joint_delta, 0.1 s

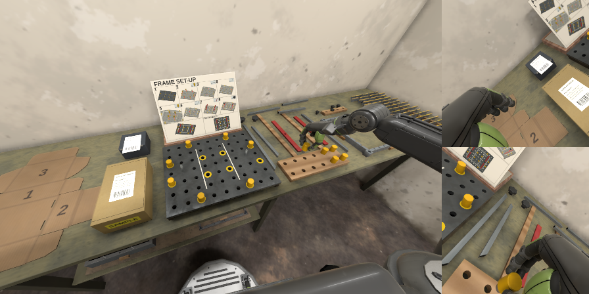R joints 64 86 -66 102 83 -53 9, 467 -441 966, 0 0 -100, 99 16 0, 18, tips 15 30 124, 24 63 125, 6 63 125, -10 42 56, -22 41 51. L joints 74 108 -34 120 104 -86 20, 302 430 1179, 0 0 -100, -100 0 0, 96, tips 15 12 123, 21 -106 124, 4 -106 125, -13 -107 122, -28 -104 102. Torso joints 419. Base. Head -10 45. Camera 100 -15 1390, 70 -12 -71, -18 -98 0

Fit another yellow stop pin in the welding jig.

R505448509553417463616486t501515496i499493498m500493497r500500500l501500500 L500500500500500500500500 B500500500 E500500
